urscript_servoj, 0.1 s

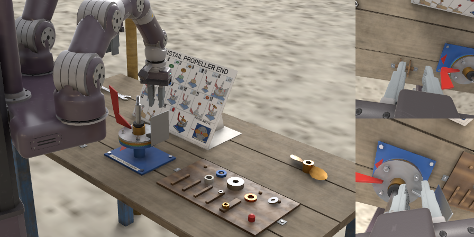R joints -41 49 25 61 1 44 -5, 440 140 193, 0 1 -100, 71 -71 0, 24. L joints 33 31 5 103 0 40 -18, 401 414 307, 0 0 -100, 26 -96 0, 30. Torso joints 856. Base. Camera -368 -1420 945, 45 79 -42, 87 -50 0
servoj([-0.7097, 0.8589, 0.4356, 1.0678, 0.0089, 0.7666, -0.0845]) # right
rq_move(191) # right
servoj([0.5813, 0.5388, 0.0951, 1.8006, 0.0009, 0.7041, -0.3166]) # left
rq_move(173) # left
set_torso([0.856])
set_base([0.000, 0.000, 0.0000])

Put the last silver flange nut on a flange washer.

servoj([-0.6005, 0.7552, 0.4578, 1.1508, -0.0046, 0.7714, -0.4293]) # right
servoj([0.5827, 0.5380, 0.0953, 1.8014, 0.0006, 0.7031, -0.3177]) # left
set_base([0.000, 0.000, -0.0001])
